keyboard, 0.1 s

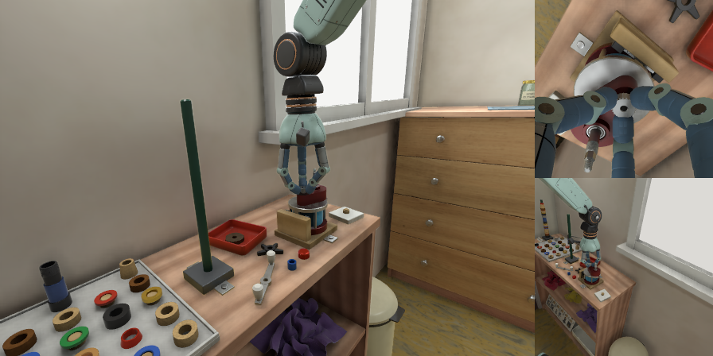R 65 176 529, 1 100 0, -81 1 58, 13, tips 0 -14 146, 13 7 146, -13 7 146. Base. Camera 289, -1 28 96, 100 5 0

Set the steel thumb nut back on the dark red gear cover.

> e2 x13
